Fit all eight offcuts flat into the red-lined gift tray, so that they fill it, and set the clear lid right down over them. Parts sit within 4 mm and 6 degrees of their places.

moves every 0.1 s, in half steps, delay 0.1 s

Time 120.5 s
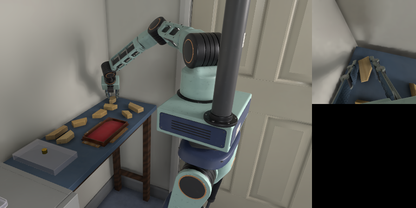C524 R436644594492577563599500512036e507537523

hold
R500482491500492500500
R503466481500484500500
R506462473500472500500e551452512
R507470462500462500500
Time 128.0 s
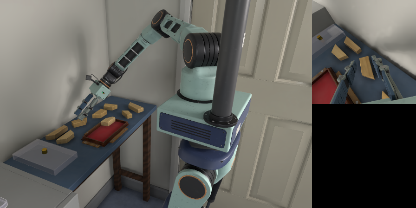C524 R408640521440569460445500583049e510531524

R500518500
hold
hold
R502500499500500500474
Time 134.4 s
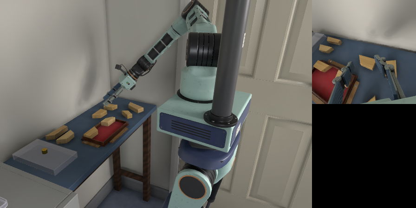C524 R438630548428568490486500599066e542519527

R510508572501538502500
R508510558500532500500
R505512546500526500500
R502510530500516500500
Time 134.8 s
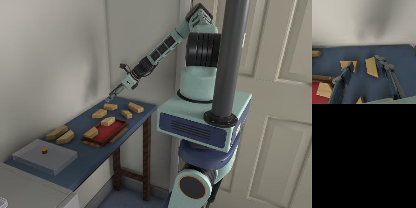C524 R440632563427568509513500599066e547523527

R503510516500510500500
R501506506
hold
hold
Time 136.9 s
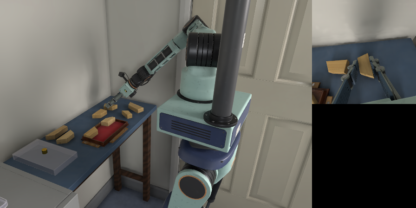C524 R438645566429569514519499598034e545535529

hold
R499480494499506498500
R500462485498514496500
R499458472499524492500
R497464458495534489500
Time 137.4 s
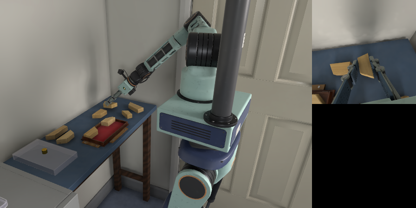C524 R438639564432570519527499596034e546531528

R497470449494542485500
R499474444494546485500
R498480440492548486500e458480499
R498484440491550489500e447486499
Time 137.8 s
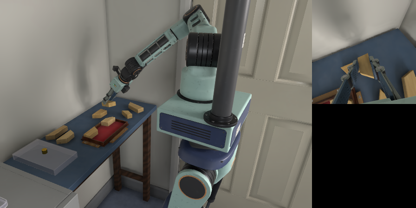C524 R437633553448578535556500583034e544525528

R498488442492550491500
R498492442495550493500
R498494440497552497500
R497494438499552498500
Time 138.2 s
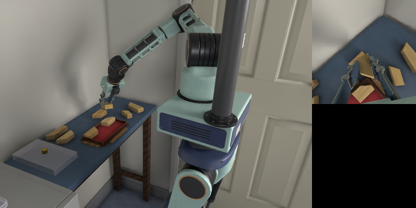C524 R437630540468582547583500556034e532524527

R498498440502552499500
R497500438504552500500
R498502440507552501500
R498504440512550501500e409546472
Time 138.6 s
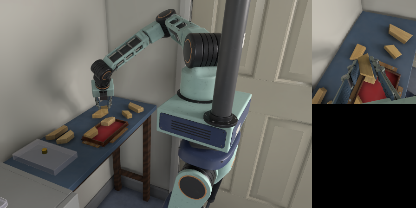C524 R437629526489581557598500520034e515529525

R498508440513550501500
R497510443514550498500
R496510447514546498500
R499512452514538496500e419532446
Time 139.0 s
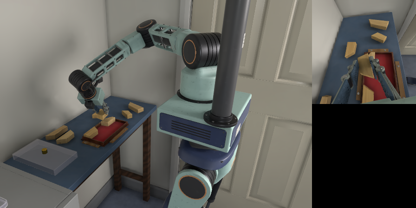C524 R437631513512575565598500482034e494539517

R498516461512530497500e432512449
R498516470510524498500e442502453
R499514483505516498500e465498470
R499512492502508499500e481500482
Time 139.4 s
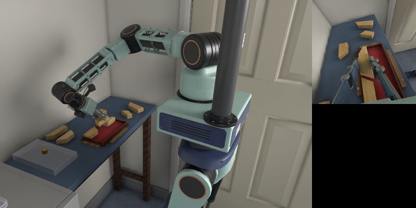C524 R436634506529569567592500461034e479543507

R499508498e492498492
R499504498
hold
hold
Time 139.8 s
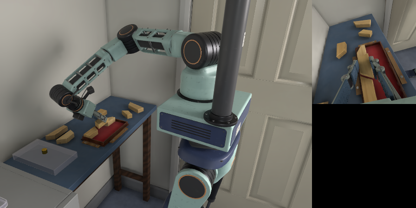C524 R436636505530569566591500459034e476543504

hold
R499502503498500501500
R499506503497500499500
R498510501
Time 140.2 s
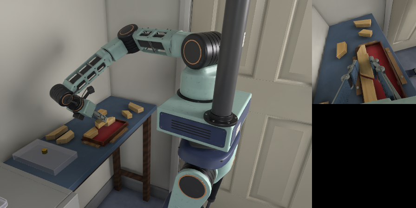C524 R436636505530569566591500459034e476543504

R497512499
R500512500
R502510499
R500510500
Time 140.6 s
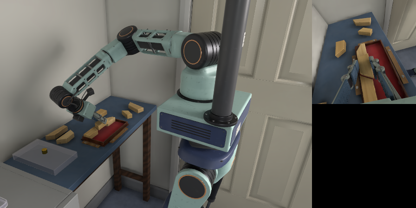C524 R436639505530569566591499459034e476544504

R500512500
R500512500
R498510501
R495508504
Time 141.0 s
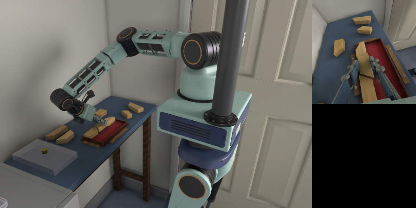C524 R436641505530569566591499459034e476546503

R495508504
R495508502
R496506502
R498504501
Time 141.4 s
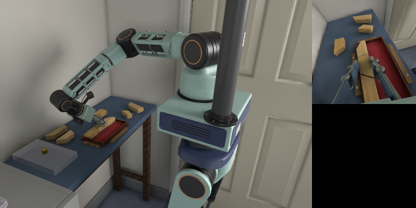C524 R435643506530569565591499459034e475547503

hold
hold
hold
R500502500500500500511
hold
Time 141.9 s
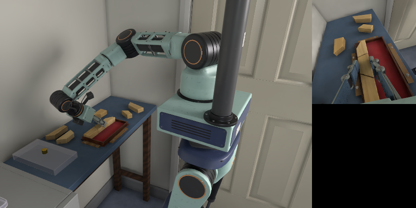C524 R435643506531569565591499459034e475547502

hold
hold
hold
hold
R498478505500500500506
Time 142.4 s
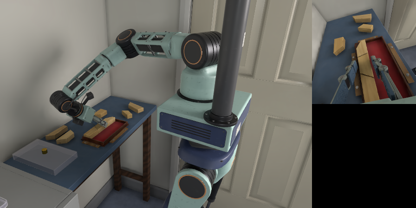C524 R435643506531569565591499459046e475548502

R497458512500500500516
R491450534
R485452559498500501515
R478460584e524474524
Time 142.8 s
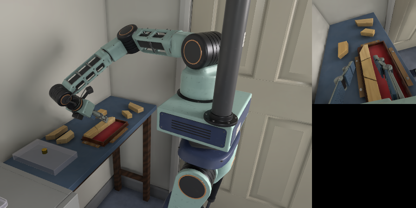C524 R434636510530569566591499459062e476542504

R475476596499500503500
R476492594499500503500
R479502586
R482510569
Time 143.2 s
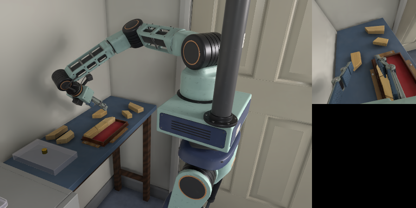C524 R429630529530571564591499459069e481538509

R486516552
R491516530
R496514515
R498508505499498503500
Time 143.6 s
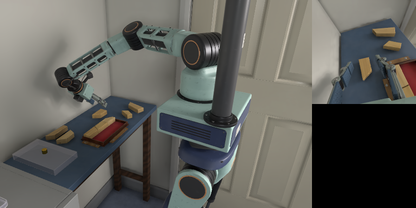C524 R426633541530571564591499458069e481541508

hold
R500500500500500500500
hold
hold
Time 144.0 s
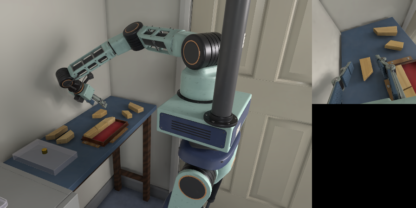C524 R426634542529571564591500459069e481541509

R504518505500500500485
R506534508
R503542507
R502538504501500502500
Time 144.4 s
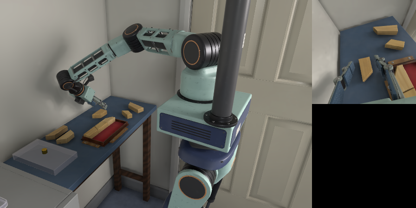C524 R426638543530571564591499459057e481544508

R503528501
R501516502
R498506501
R500502500
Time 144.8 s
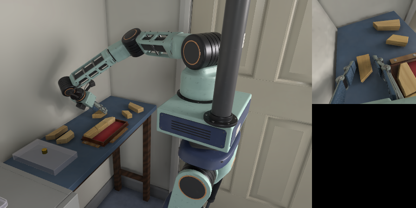C524 R427644544529571564591500459054e480548507

hold
R500500500500500500473
R500500500
hold
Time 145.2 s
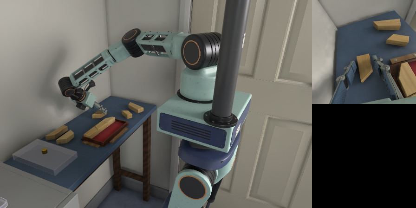C524 R426644544529571564591500459048e480548507

hold
hold
hold
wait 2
R503482497
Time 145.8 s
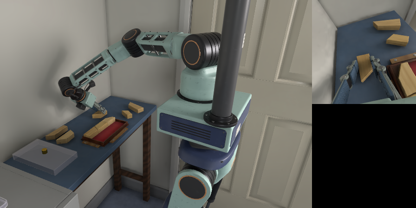C524 R427644544529571564591500459038e480548507

R509464492e513480514
R523452479
R539454463499498498500
R551460447
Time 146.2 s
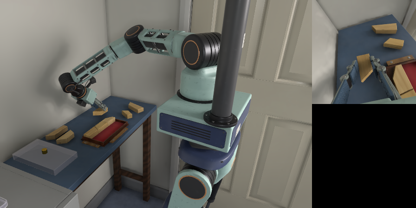C524 R429638541528571564591501459038e484543510

R562472438499498498500
R568484431499498498500
R568496431499498498500e521490513
R562508438501498497500e512506508
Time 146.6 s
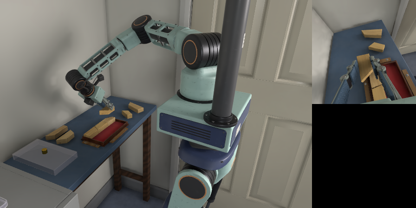C524 R442631528526571565593501462038e490534515

R556516445e510512507
R542522457499500498500
R530526469
R516524482499500498500
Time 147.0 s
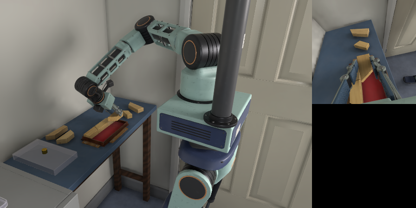C524 R454634516525571566593501464038e493536517

R507518490
R503510497
hold
hold
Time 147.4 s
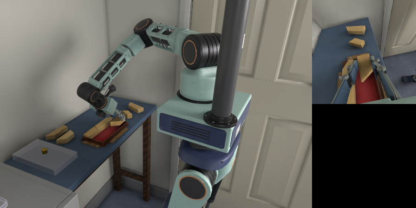C524 R456638513526571566593500464038e492539516

hold
R500502500
R498506501
R498508501499500498500
R498510501
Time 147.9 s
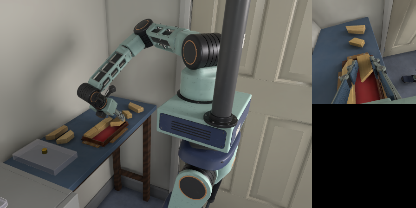C524 R456639514526571566593499464038e492539516

R500512500
R502512499
R503508501
R505508502
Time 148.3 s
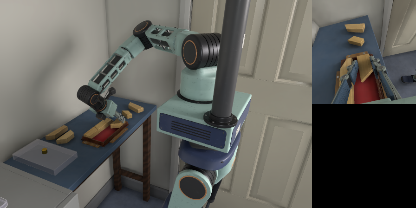C524 R456641514526571565593499464038e491541516

R508508503
R505508502
R503506501
hold
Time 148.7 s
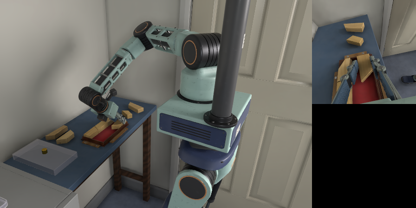C524 R457643514526571565593499464038e492541516

hold
R500502500500500500511
hold
R500502500
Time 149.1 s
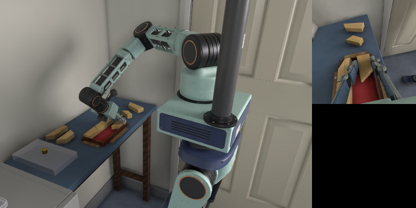C524 R457643514526571566593499464044e492542516

hold
hold
hold
R502480504500498500500
R504460509500492500505
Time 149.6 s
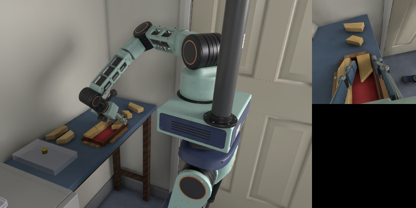C524 R457643514526571566593499464049e492542516

R507454521498480501500e534454518
R510460533498470501508e550446524
R512468543498462501500e558442523
R514476546497456499500e571440523
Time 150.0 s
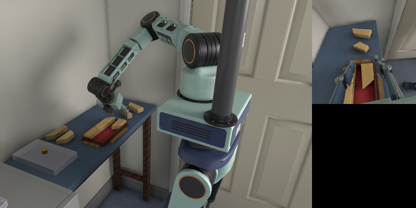C524 R459633520513572568598500481057e499532520

R515484548498454501500
R517490549498454501500
R515496550497454499500
R515500548497456499503
